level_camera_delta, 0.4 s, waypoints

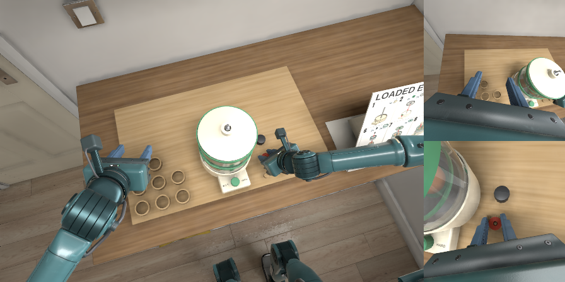R 167 788 250, -30 87 40, 81 1 59, 27. L -186 524 179, 2 69 72, 100 0 -3, 54. Base. Camera 1682, -2 93 36, 100 2 0

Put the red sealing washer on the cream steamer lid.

R500422500500500500473 L500500499
